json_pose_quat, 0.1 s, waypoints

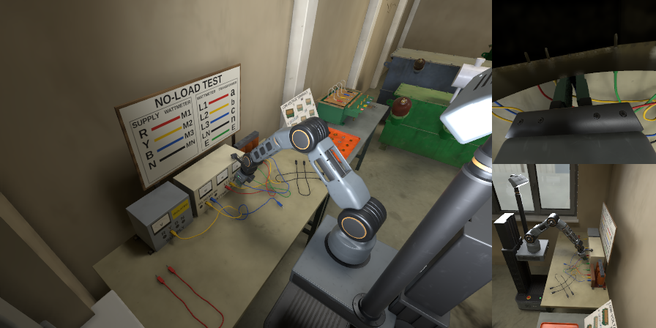R 611 -74 62, 37 0 -93, -1 -100 0, 11. Base. Camera 67 616 872, 47 -63 -62, -79 -61 2
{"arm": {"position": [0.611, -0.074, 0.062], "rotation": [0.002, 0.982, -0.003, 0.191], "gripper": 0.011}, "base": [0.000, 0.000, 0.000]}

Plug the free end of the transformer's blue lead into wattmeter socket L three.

{"arm": {"position": [0.616, -0.073, 0.062], "gripper": 0.000}, "base": [0.000, 0.000, 0.001]}
